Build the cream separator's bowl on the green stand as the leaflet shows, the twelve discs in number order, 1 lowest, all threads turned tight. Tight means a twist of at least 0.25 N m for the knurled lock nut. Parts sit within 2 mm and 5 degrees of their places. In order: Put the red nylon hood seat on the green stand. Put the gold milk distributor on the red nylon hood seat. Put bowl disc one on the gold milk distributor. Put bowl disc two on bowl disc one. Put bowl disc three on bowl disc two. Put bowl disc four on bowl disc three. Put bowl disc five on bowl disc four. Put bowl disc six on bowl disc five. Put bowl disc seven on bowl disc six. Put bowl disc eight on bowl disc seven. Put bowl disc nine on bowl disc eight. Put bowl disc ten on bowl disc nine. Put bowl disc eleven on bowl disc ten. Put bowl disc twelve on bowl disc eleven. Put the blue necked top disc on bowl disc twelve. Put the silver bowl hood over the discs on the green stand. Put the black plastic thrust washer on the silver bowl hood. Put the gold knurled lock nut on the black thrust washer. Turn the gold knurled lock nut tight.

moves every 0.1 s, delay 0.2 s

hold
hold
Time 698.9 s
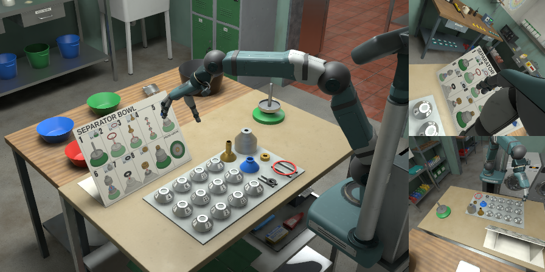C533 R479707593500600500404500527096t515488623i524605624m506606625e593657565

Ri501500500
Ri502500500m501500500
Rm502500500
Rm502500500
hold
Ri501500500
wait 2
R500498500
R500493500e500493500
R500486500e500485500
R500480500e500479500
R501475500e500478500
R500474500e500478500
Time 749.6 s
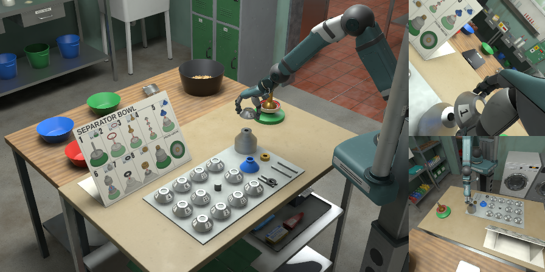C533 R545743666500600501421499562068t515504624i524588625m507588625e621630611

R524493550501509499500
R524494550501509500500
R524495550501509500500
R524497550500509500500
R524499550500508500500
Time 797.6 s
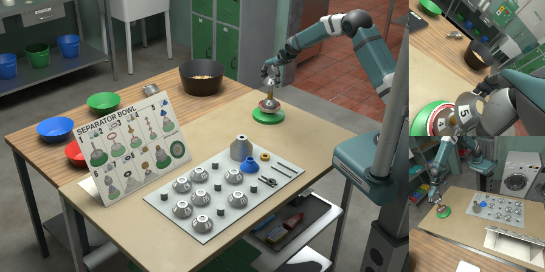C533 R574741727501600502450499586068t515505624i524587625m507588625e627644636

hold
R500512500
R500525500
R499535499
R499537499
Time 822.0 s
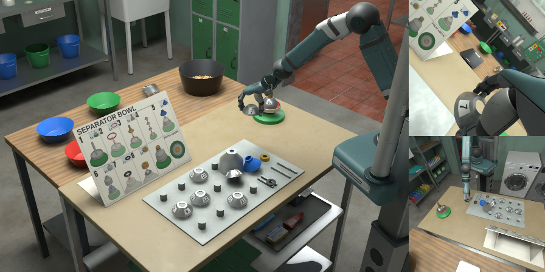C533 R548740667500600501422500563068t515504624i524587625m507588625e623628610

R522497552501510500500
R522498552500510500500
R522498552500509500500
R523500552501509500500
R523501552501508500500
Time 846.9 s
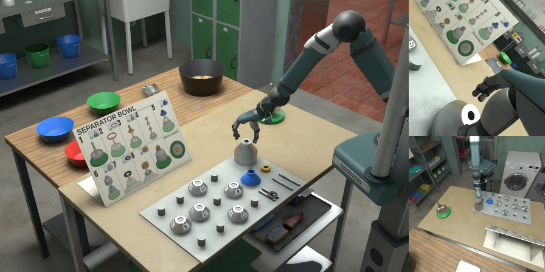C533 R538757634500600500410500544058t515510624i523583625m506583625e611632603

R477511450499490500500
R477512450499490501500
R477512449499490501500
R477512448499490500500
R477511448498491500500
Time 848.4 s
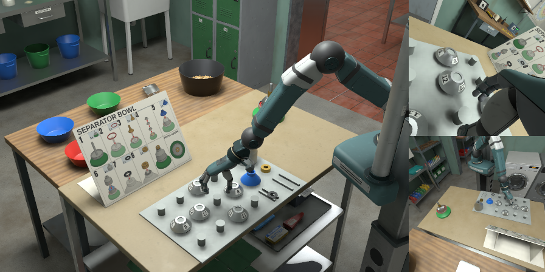C533 R510770573500600496400500505058t515510624i523583625m506583625e591647579

R500500500t500502500i500498500m500498500
R501508501t500505500i500495500m500495500
R501517502
R500521502t500504500i500495500m500495500
R500520501t500504500i500496500m500496500
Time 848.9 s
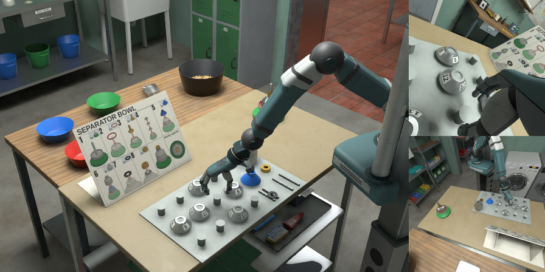C533 R510774574500600496400500505050t515514625i523579625m506580625e590649579

R501514501t499500500i500499500m500499500
R501507500t500510499i500495500m500495499
Rt500502500i500499500m500499500
R500500500t501513498i500493499m500493498
Rt500498500i500501500m500501500
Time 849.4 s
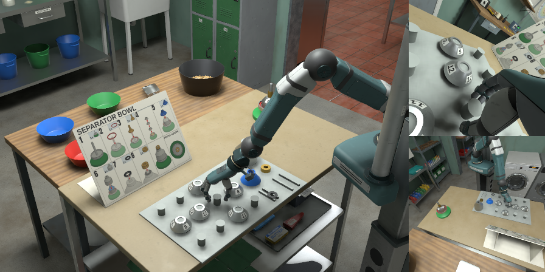C533 R510780574500600496400500505038t515521624i523574625m506574625e587653579

hold
Rt499499501i500499500m500500501
Rt500503500i500495500m500496500
Rm500496500
Rt500505500i500496500m500496500
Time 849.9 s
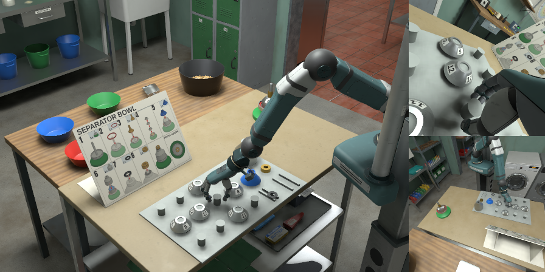C533 R510780574500600496400500505034t515522624i523571625m506572625e587653579

Ri500495500m500496500
Rt500503500m500496500
Rt500504500i500495500m500496500
Rt500504500i500495500m500496500
Rt500501500i501500500m500496500
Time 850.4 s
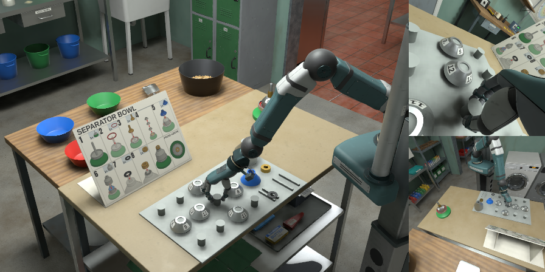C533 R510780574500600496400500505022t515528624i524565626m506566625e587653579

Rt500499500i500501500m500496501
Rm500496501
Rt500503499i499497499m500500499
Rt501516496i499491498m500494497
Rt502523493i498488496m500491495
Rt502524492i498487496m500489495
Rt502524491
Ri498487496
R500499504
R500499510501500500500
R501499515502500500500t502526490i498485495m499488495
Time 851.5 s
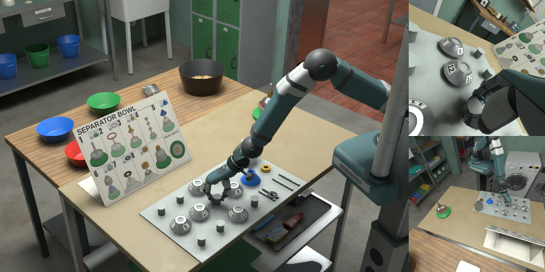C533 R510780574500600496400500505017t516530624i524564625m507562625e587653579

R501500518502501500500t502529488i497483494m499487494
R501500518502501500500t502532486i497481493m499485493
R502499518502500500500
R502499518502500499500
R501500518502500499500
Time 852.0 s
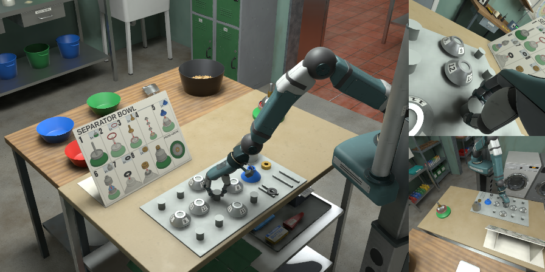C533 R510780582499600499400499505017t516531624i524564626m506561625e587653583

R501500518502500500500
R501500518502500500500
R502500518502500499500
R502500517502500499500
R501500512
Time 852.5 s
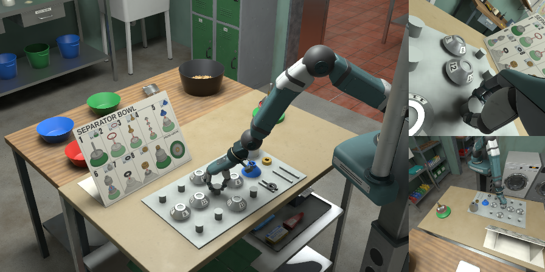C533 R510780590500600503400500506016t517531624i525564626m506561625e587653586

R501500507501500500500
hold
hold
Rt501529488i497483494m499488494
Rt500514496i498492498m500494498
R500500501t500499500i500501500m500501500
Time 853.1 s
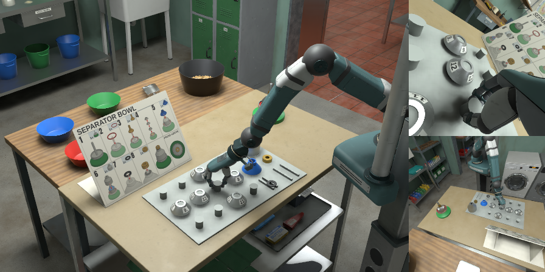C533 R511780593500600504400500506017t517531624i525564626m506561625e587653588

Rt500497500i500503500m500503500
Rt500496500i500504500m500504500
Rt499488500i500512500m500514500
Rt499476500i500523499m500523500
Rt499475500i500524499m500524500
Ri499516500m500518500
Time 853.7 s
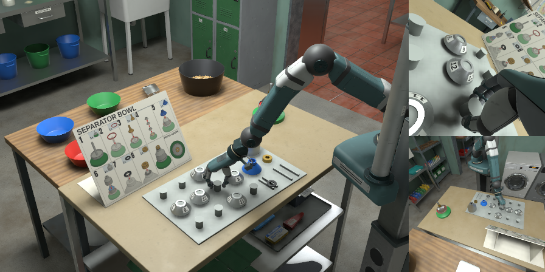C533 R511780593500600504400500506043t516518624i525577626m506575625e587653588

hold
hold
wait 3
R500499500
R500491500
R501480501
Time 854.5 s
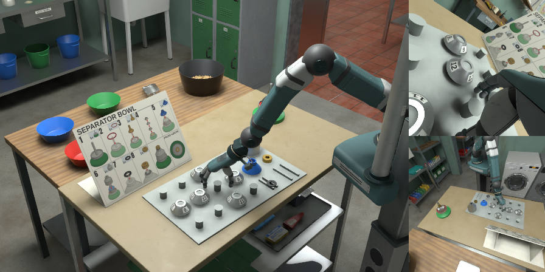C533 R511780593500600504400500506078t516500624i524593626m506593625e587653588

R509472507499502500500
R521471516498506500500
R531480524498509501500
R537494529497511501500
R530508524498509500500
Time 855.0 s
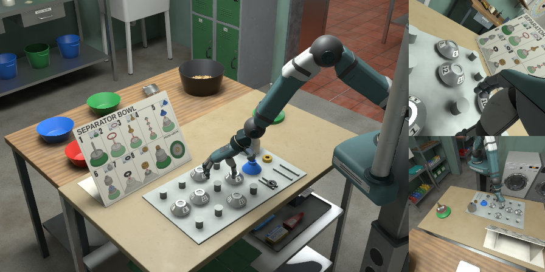C533 R515770596500600503400500510078t516500624i524593626m506593625e594645589

R517516514499505500500
R507515507
hold
hold
hold
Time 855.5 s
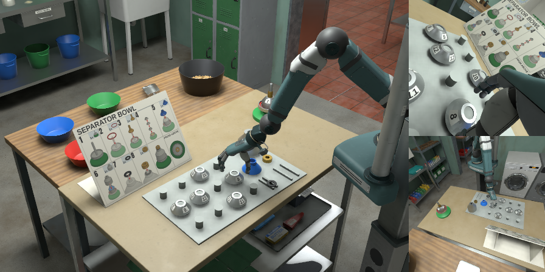C533 R527773606499600500403499522078t516500624i524593626m506593625e597642594

R500510501
R500519501
R500521501
R500517501
R501511500
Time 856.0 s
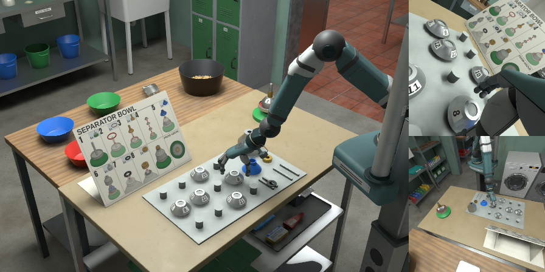C533 R527778606499600501402499522078t516500624i524593626m506593625e593647595

hold
R500501500
hold
hold
hold
Rt500506500i500491500m500495500
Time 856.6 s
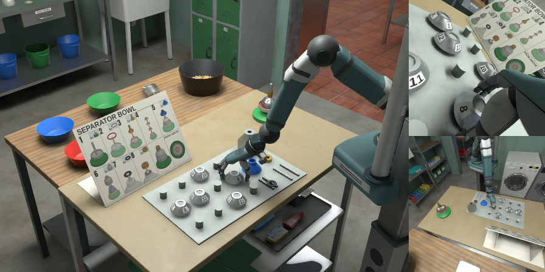C533 R527782606499600501403499522078t516500624i524593626m506593625e591649595

hold
Rt500506500i500497499m500495500
Rt500501500i500503499m500495500
Rt500505501i500499500m500499500
Rt500507501m500498500
hold
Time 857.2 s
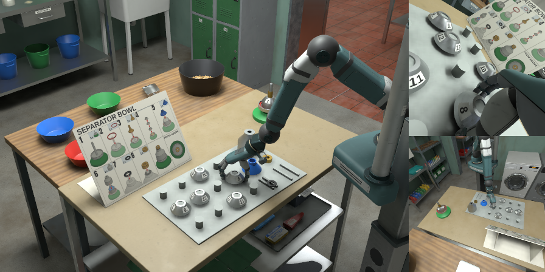C533 R527782606499600501403499522070t516503624i524589625m506588625e591649595

Ri500497500m500497499
R500496500
R500488500
R500487500
R501492500
hold
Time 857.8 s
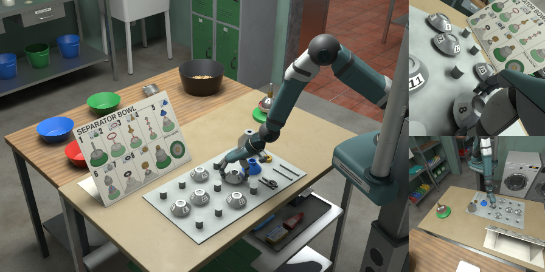C533 R527780606499600501402499522069t516505625i524588625m506588625e593647595

hold
R500489501500501500500
R501477505
R507470517500504500500
R512470530500507500500
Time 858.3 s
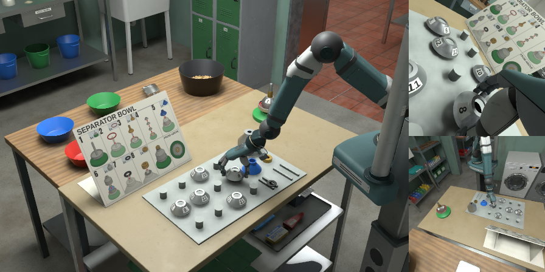C533 R527775607499600500403499523069t516505625i524588625m506588625e596643594

R515472540499510500500
R516475544499511500500
R518477546500511499500
R518478547500510499500
R518478548500511500500
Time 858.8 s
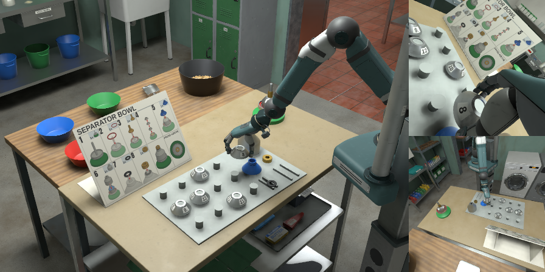C533 R533761622499600500407499536069t516505625i524588625m506588625e606635599

R518479548500511500500
R519481549500511500500
R519482549500511500500
R519482549500511500500
R520484549500511500500
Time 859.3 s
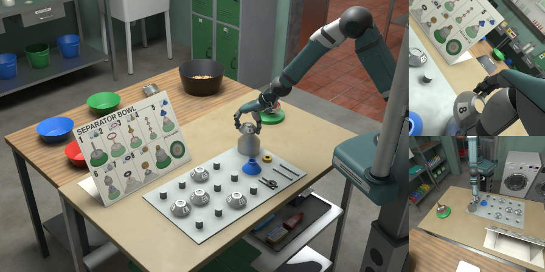C533 R543750646499600499416500554069t516505625i524588625m506588625e617629605

R520485550500510500500
R520486550500510500500
R520487551500510500500
R520489551500510500500
R520490551500510500500
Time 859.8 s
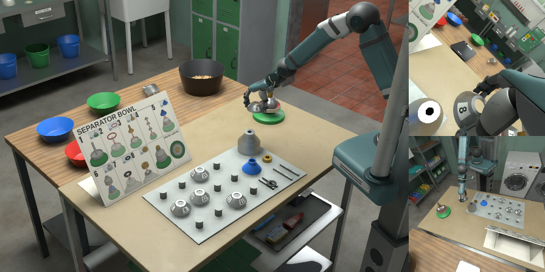C533 R553741674498600499430500571069t516505625i524588625m506588625e624629613

R520491551500509500500
R521492550500509500500
R521493550500509500500
R521494551501509500500
R520496551501508500500
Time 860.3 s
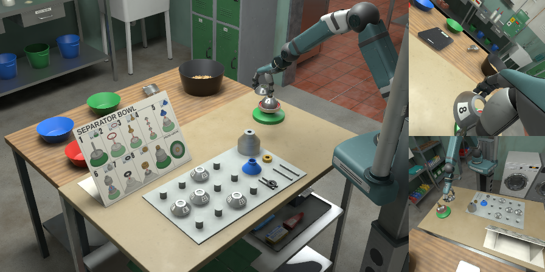C533 R563736698498600498442501581069t516505625i524588625m506588625e627632621

R519502548500508500500
R518508543500507500500
R513515530501504500500
R507517515501502500500
R503511505
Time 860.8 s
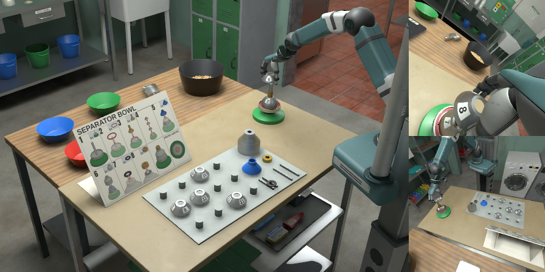C533 R573737725498600498455501589069t516505625i524588625m506588625e628643635

R502504501
hold
hold
R499512500
R499525500500501500500
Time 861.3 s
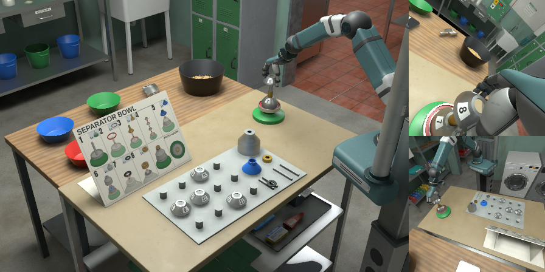C533 R574741728498600498456501590069t516505625i524588625m506588625e628644637

R500535500
R500536500
R500531499500500500500
R500523499
R500519500
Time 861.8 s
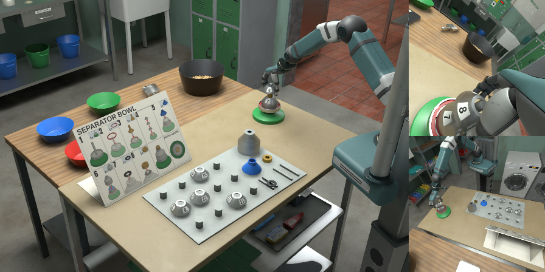C533 R574756728498600498456501590069t516505625i524588625m506588625e625652642

R500516500
R500511500
hold
hold
hold
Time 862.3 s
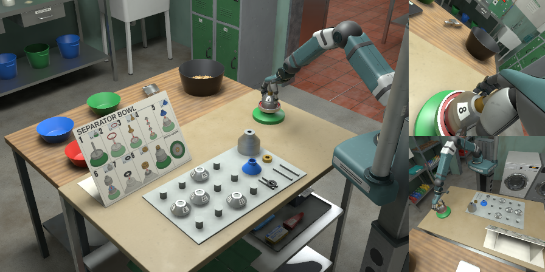C533 R574764728498600498456501590069t516504625i524588625m506588625e624656644

Rt500505500i499498500m500498500
Rt500502500i500499500m500499500
Rt500499500i500501500m500501500
Rt500497500i500503500m500503500
Ri500503500
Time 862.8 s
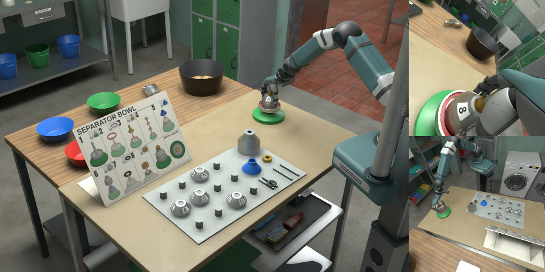C533 R574764728497600498456501590069t515504625i524588625m506588625e624656644

hold
Ri500502500m500502500
hold
R500498500
R500487500
R499476497
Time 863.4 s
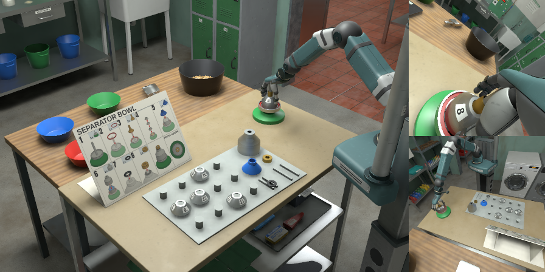C533 R574764728498600498456501590076t515501625i524592625m506592625e624656644

R491473483500497500500
R482477468500494500500
R475484458500492500500
R473490453500491500500
R472493452500491500500
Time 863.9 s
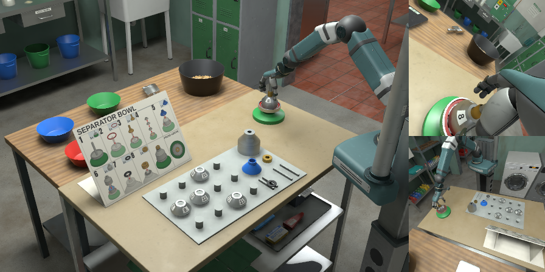C533 R569753719497600498451500587076t515501625i524592625m506592625e623645635

R471493451500490500500
R470494451499490499500
R470494451499490500500
R471493451500490500500
R471493450500489500500
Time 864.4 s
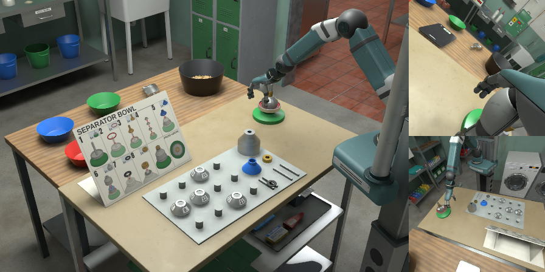C533 R554749693499600498437500577076t515501625i524592625m506592625e619638623

R471494450500489500500
R470494450500489500500
R470495450500489500500
R470497450500489500500
R470499449500489500500
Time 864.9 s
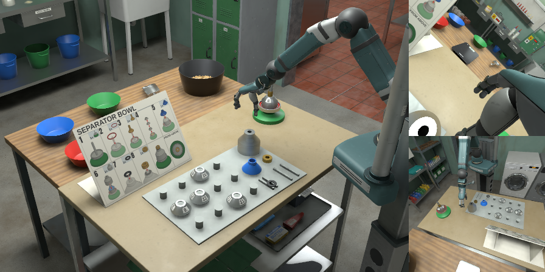C533 R539746668499600499422500563076t515501625i524592625m506592625e615633612

R471500449500489500500
R471501449500489500500
R471502450500489500500
R471504450500489500500
R471506450500489500500
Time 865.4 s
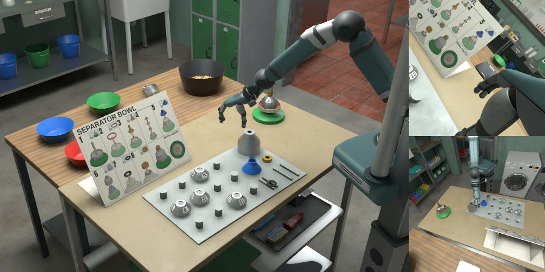C533 R525746644499600499412500547076t515501625i524592625m506592625e610633604

R471507449500489500500
R472509449500490501500
R472510450500490501500
R473512451500490500500
R473514451500490500500
